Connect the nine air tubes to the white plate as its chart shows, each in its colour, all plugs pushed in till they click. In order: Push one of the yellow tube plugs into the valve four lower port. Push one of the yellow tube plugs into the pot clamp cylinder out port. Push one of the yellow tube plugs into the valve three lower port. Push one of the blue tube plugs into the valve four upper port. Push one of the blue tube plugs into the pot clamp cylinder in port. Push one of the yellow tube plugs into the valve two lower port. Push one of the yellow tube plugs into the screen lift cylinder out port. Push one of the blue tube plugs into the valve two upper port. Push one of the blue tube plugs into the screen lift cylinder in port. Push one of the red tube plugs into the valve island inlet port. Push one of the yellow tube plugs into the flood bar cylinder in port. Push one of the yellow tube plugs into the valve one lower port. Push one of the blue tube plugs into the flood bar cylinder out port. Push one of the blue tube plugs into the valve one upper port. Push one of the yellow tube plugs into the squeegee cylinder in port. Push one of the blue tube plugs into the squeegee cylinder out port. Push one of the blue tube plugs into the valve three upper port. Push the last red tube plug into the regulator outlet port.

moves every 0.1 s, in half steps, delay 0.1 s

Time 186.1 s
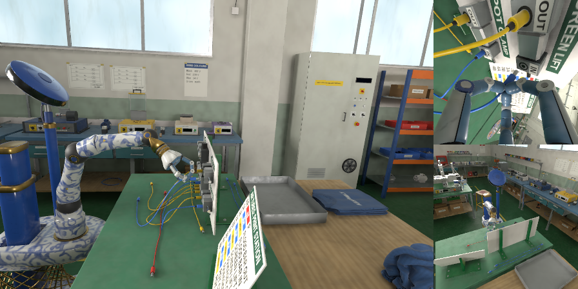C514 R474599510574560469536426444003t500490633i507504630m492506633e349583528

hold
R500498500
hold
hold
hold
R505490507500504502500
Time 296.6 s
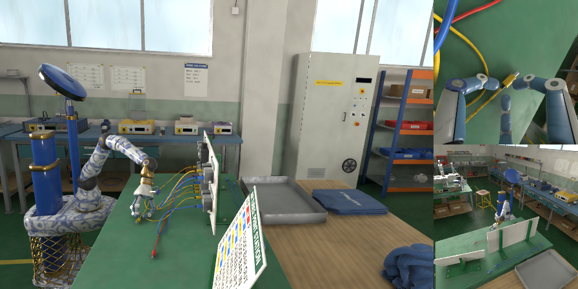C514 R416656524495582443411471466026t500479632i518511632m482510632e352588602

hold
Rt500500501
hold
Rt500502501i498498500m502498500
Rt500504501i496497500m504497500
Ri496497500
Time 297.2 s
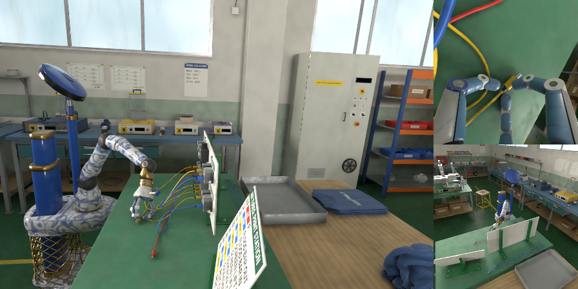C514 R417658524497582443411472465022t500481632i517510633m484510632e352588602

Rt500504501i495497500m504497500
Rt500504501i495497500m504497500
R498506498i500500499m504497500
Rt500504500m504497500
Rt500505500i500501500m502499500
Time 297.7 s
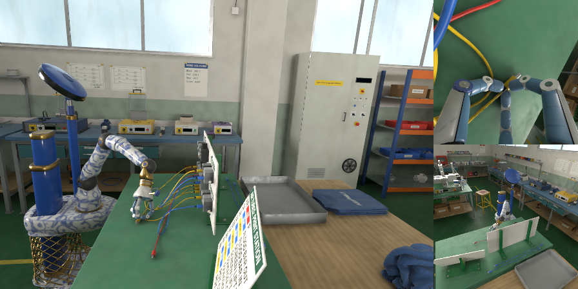C514 R416658523497582443411472465011t500488633i514507632m489506633e351588602

Rm499500500
Rt500501500i498500500m502498499
Rt500503497i494497497m506496496
hold
hold
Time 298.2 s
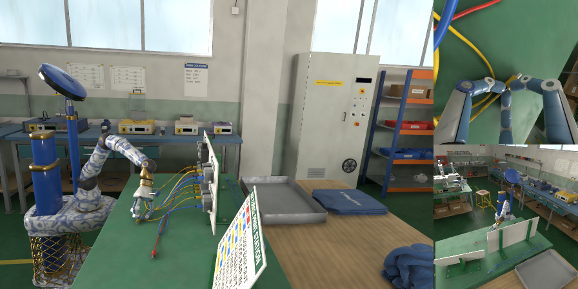C514 R416658523497582443411472465008t500490632i513508632m491506633e352588602

Rt500503498
hold
Ri497498499
hold
R500500498
R500480498502496502500
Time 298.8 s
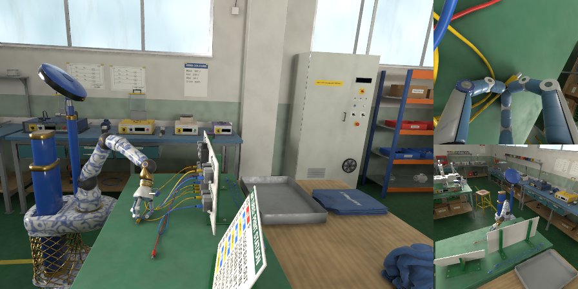C514 R416658523497582442411472465006t500490632i511506630m491506633e352588602

R500454504506488503500
R511432525512468503500
R526422551518450502500i499500500m504497497
R539426578518438502500
R550442597516436500500m504496497
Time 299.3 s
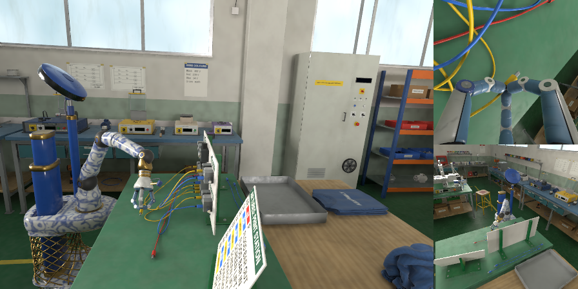C514 R419645529507586450421474444005t500490632i510506630m492506633e345584603

R554448604512436497500i499499500
R555448608509434495500
R555450606505434491500
R557454606503434490500
R557456606498436486500
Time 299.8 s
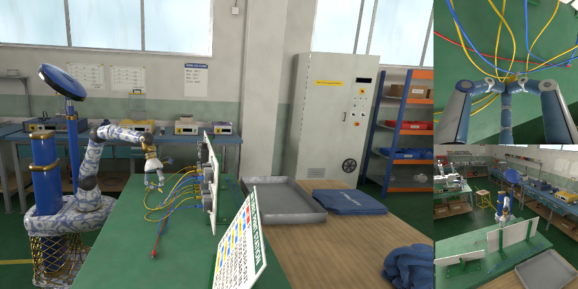C514 R434631557534589470467481408005t500490633i510505630m492506633e338579607

R560462604496436482500
R565482591493438479500
R573510572490440479500e504504485
R572536546490450479500e517512474
R567552524492460481500
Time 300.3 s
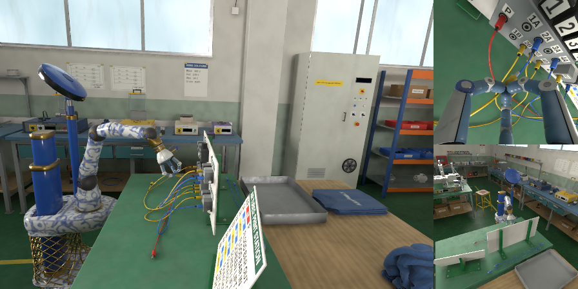C514 R451624582558581491519476405005t500490633i510505630m492506633e336579608

R556554512492470483500
R543544505492478487500
R527528503495486491500
R514516502
R506508501500498498500t500502499i500500501m503497498
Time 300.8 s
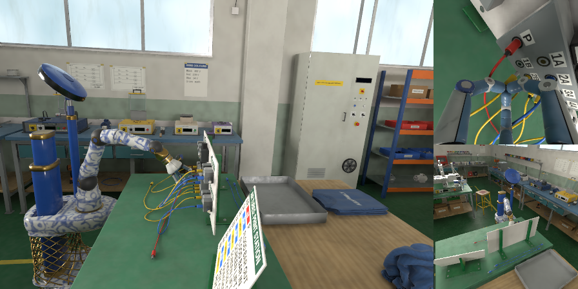C514 R465635586569573502538466414005t500490633i510505630m492506633e342583602

R502504502500498498500
hold
R500500500
hold
hold
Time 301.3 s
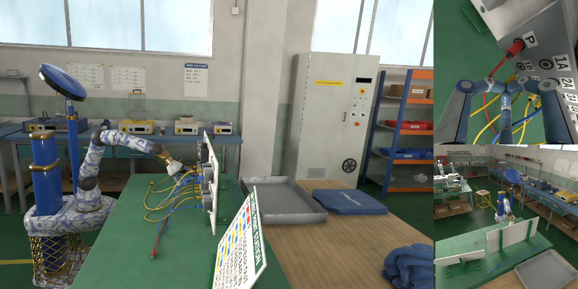C514 R465636586570572503539465415005t500490633i510505631m492506633e342583601

hold
R508498503500494504500
R519496504499488508500
R520500502499490506500
R518504500
R516502498
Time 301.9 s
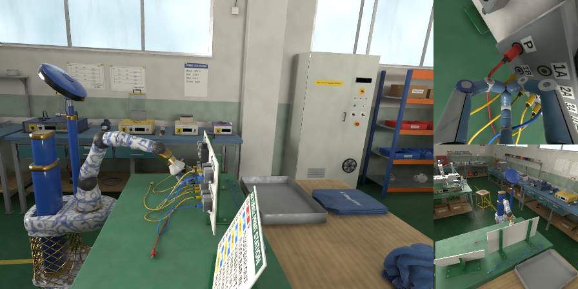C514 R468636586566574506545466418005t500490633i510505631m492506633e346586599

R514500500
R508498501500500498500
Rt500503498m504497497
Rt500504498i499500500m505497497
hold
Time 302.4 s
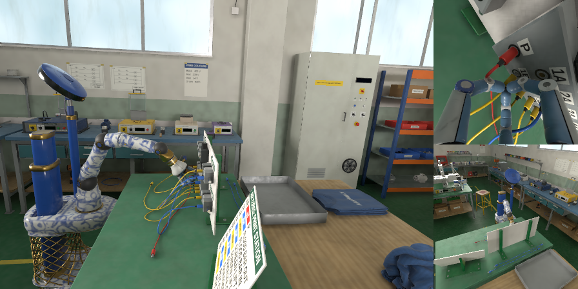C514 R470636586567574507546466418005t500490633i510505631m491506633e349587599

hold
R510500503
R519500504
R523500505
R525502503
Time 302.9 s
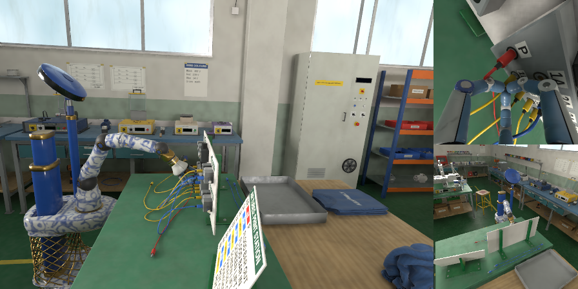C514 R472636586567574506546466418005t500489633i509505631m491505633e350588599

R521506504
R519504504
hold
hold
hold
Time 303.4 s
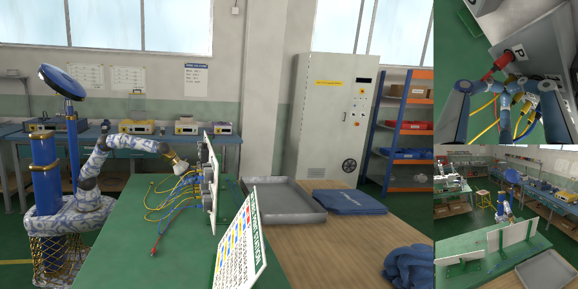C514 R473636587567574506546466418006t500489632i509505630m490505633e352589599

R508502501t500504499i501500500m505498497
R502502502t500498500i504502501m499501499
R498502500t500492500i508505502m494505499
R496502500t500490500i509505502m492505500
R492500499t500491501m491505501
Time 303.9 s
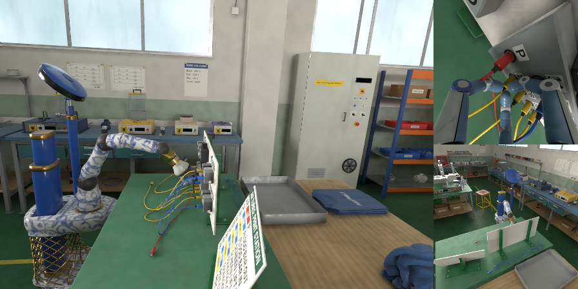C514 R473636587567574507546466418013t500484632i512507631m488507632e351588599

Rt500494500i507504502m492504501
R498500498t500496500i505503501
Ri504503501m495503500
Ri504502501
Rm497502501
